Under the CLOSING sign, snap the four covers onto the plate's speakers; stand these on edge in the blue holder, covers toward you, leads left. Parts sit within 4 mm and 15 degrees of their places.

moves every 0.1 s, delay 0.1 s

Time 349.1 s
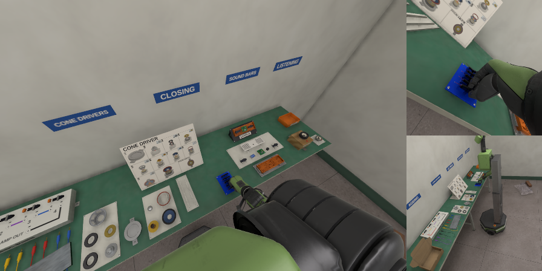C550 R544703324503598519456484588003t515537625i525554626m506555625r490542558e582618240

R499492499498500498500t500497500i500503500m500504500
R499485499497500496500t500496500i500504500m500505500
R499478497496500494500t500489499i500513499m500512500r500499503
R500473495495500493500t500486499i500517499m500515500r500499505
R501474494495501493500i499513500r500499505
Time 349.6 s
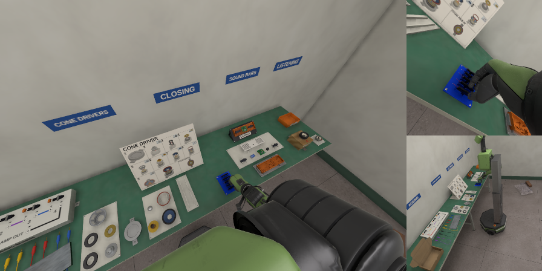C550 R544697323509599515455491589016t515531625i525561625m506562625r490542559e585616240

R501479494495501494500r500499504
R500487496
Ri500501500
R500499500r500500501
R500500500
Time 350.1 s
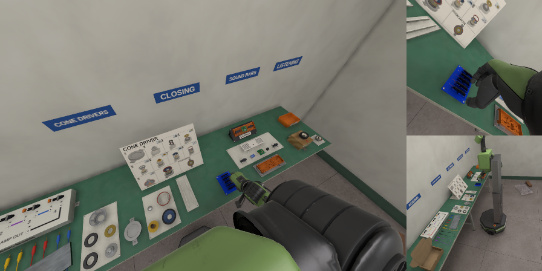C550 R545687320517598509456500590040t515520624i524574625m506574625r490540565e590612240

hold
hold
hold
hold
hold
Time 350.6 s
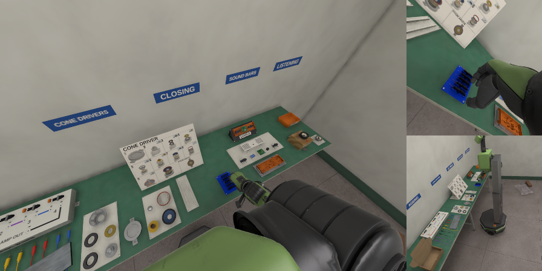C550 R545687320517598509456500590040t515519624i524574625m506574625r490540566e590612240

hold
hold
hold
hold
hold
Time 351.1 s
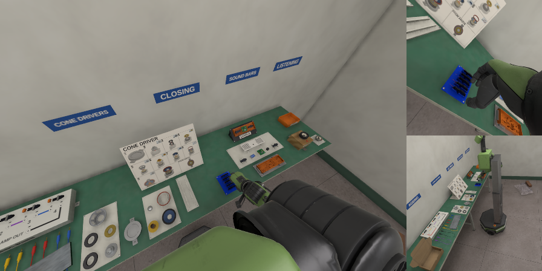C550 R545688320517598509456500590040t515519624i524574625m506574625r490540566e590612240

done
